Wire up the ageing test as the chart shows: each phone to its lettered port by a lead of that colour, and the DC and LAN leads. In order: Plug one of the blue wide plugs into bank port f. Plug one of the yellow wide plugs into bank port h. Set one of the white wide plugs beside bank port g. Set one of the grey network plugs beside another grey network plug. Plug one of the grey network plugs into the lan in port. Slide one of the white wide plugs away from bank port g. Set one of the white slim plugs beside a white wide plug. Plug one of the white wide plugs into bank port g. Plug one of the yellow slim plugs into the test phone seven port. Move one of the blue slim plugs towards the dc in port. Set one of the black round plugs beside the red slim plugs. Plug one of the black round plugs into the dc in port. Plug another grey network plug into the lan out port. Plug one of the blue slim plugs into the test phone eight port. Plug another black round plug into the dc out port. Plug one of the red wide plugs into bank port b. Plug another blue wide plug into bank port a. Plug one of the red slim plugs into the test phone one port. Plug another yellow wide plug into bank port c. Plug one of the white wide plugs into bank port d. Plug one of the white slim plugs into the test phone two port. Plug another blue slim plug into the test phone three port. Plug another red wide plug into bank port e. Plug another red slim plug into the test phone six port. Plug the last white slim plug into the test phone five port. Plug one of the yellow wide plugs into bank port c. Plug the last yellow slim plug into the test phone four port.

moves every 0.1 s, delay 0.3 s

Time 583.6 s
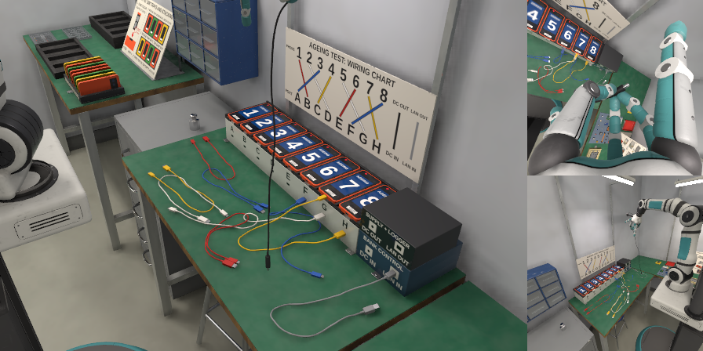C535 R516554467560580508513500401006t500490646i598468641m507509646r493509646l400468640e379526450

R515511479500503498500t501523483m494481487
R513510482500503499500t501523483
R511509485500503499500t501523483
R508508489t501523484
R506507491500501499500t501523484
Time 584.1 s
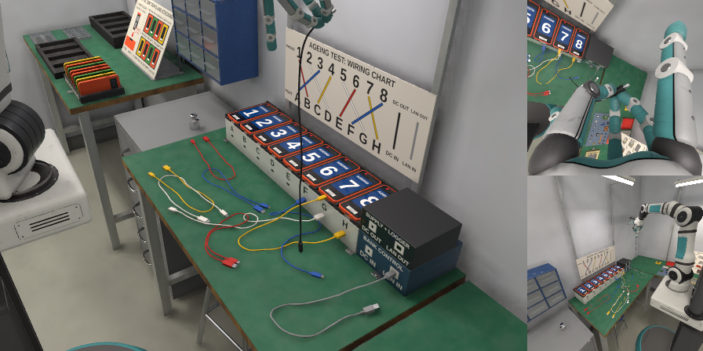C535 R527560453563578504506500400006t500490646i598468641m507509646r493509646l400468640e386527449

R504505494500501498500t501523484
R502503496t501523484
Rt502523483
Rt502523483
Rt502523483
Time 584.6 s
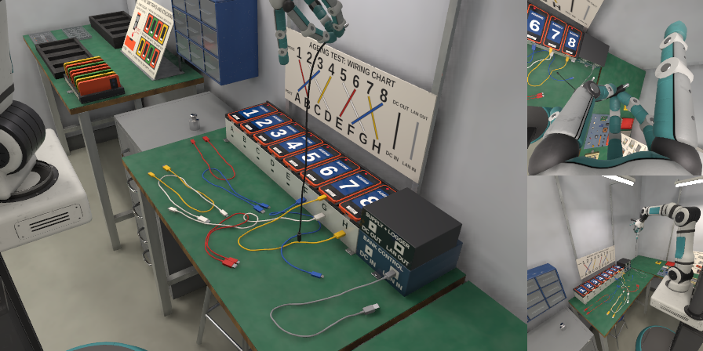C535 R531564449564577502503500400006t500490646i598468641m507509646r493509646l400468640e389527449

Rt502523483
Rt502523484r505482488
Rt502523484
R498500499t502523484
R498500500t502523484
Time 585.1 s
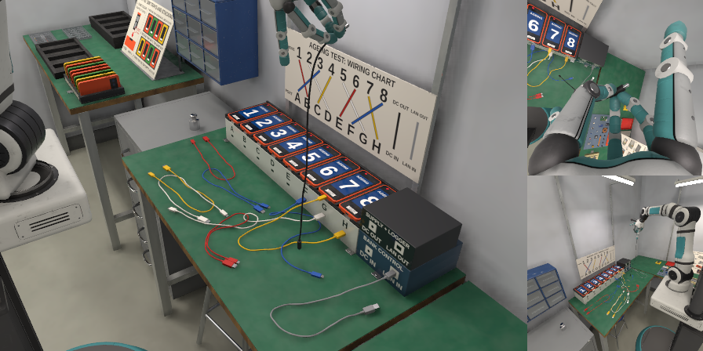C535 R531564448564576502503500400006t500490646i598468641m507509646r493509646l400468640e389527449

Rt502523484
Rt502523484
R499499499t502523484
Rt502523484
Rt502523483
